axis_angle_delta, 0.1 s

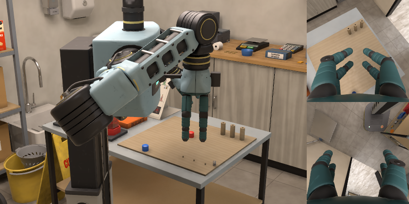R 241 -340 462, 0 0 -100, 0 100 0, 112, tips 19 -66 131, 19 66 131, -19 66 131, -19 -66 131. L 212 515 236, 51 25 -82, 43 -90 -1, 22, tips 18 19 131, 19 -19 131, -19 -19 131, -19 19 131. Base. Camera 257 -1265 839, -11 94 -33, 99 11 -1

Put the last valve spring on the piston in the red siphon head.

right position: 0.0 0.0 0.0; index: 0.0 0.0 0.0; middle: 0.0 0.0 0.0; ring: 0.0 0.0 0.0
left position: 3.7 -4.9 -3.3; rotation: -0.01 -0.04 -1.00 10.5; gripper: 2.3; thumb: 0.0 0.0 0.0; index: 0.0 0.0 0.0; middle: 0.0 -0.1 0.0; ring: 0.0 0.0 0.0
base: 0.0 0.0 0.0
